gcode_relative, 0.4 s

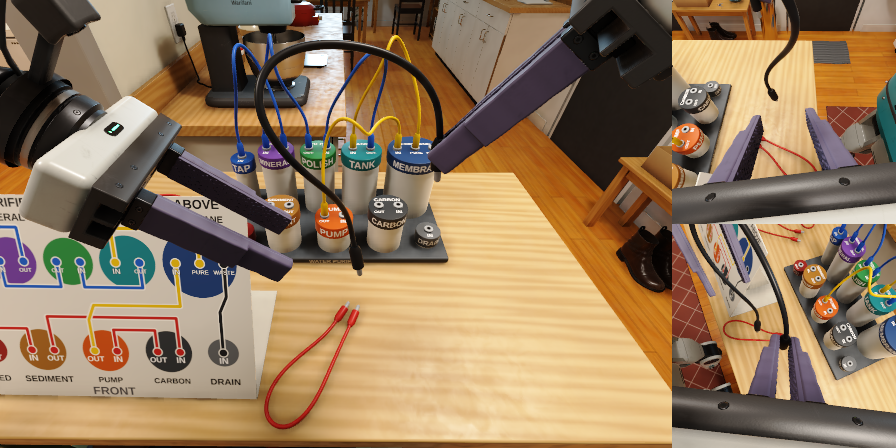R 403 -102 367, 27 46 -84, 87 -50 0, 13. L 363 59 290, 4 -75 -65, -99 -13 9, 56. Base. Head 0 43. Camera 153 0 510, 73 0 -68, 0 -100 0

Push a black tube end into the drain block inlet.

T1 G91 G1 X0.0 Y0.0 Z0.0 A0.0 B0.0 C0.0 S0.4
T2 G91 G1 X16.6 Y-47.9 Z-35.6 A-5.1 B6.1 C5.8 S42.5
